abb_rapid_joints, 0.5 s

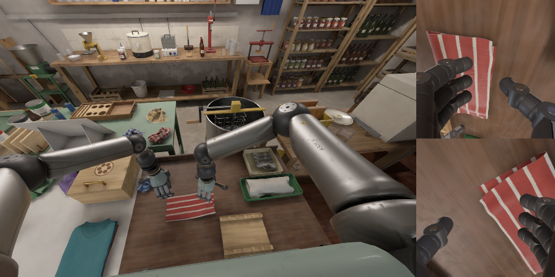R joints 86 11 -118 102 -65 -16 27, 438 -42 84, 10 -5 -99, -89 45 -11, 78, tips 0 -49 145, 23 47 147, 0 47 147, -23 47 147. L joints 73 39 -100 92 -67 5 -37, 451 162 78, -23 -24 -94, 97 0 -24, 32, tips 0 26 145, 23 -24 147, 0 -24 147, -23 -24 147. Torso joints 852. Base. Camera 136 -7 779, 68 -8 -73, -11 -99 0
T_ROB_R: MoveAbsJ [85.9,11.3,-118.2,102.3,-65.0,-15.6,26.9], vmax, fine, tool0;
T_ROB_R: g_MoveTo 78.3;
T_ROB_R: Set_thumb [0.0,-48.9,144.9];
T_ROB_R: Set_index [23.0,47.2,146.5];
T_ROB_R: Set_middle [0.0,47.1,146.8];
T_ROB_R: Set_ring [-23.0,47.3,146.6];
T_ROB_L: MoveAbsJ [73.2,39.3,-100.2,92.3,-67.0,5.1,-36.8], vmax, fine, tool0;
T_ROB_L: g_MoveTo 31.7;
T_ROB_L: Set_thumb [0.0,25.8,145.0];
T_ROB_L: Set_index [23.0,-23.7,146.8];
T_ROB_L: Set_middle [0.0,-23.6,146.6];
T_ROB_L: Set_ring [-23.0,-23.7,146.6];
Set_torso [851.8];
Set_base [0.0,0.0,0.0];

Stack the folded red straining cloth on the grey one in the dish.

T_ROB_R: MoveAbsJ [86.0,13.0,-115.7,102.4,-65.4,-10.1,27.7], vmax, fine, tool0;
T_ROB_R: g_MoveTo 80.1;
T_ROB_R: Set_thumb [0.0,-49.6,144.9];
T_ROB_R: Set_index [23.0,47.5,146.4];
T_ROB_R: Set_middle [0.0,47.6,146.8];
T_ROB_R: Set_ring [-23.0,47.6,146.5];
T_ROB_L: MoveAbsJ [73.9,41.5,-99.6,97.0,-66.2,1.7,-35.6], vmax, fine, tool0;
T_ROB_L: g_MoveTo 31.6;
T_ROB_L: Set_thumb [0.0,25.4,144.9];
T_ROB_L: Set_index [23.0,-23.8,146.8];
T_ROB_L: Set_middle [0.0,-23.5,146.5];
T_ROB_L: Set_ring [-23.0,-23.8,146.5];
Set_base [0.2,-0.1,0.0];
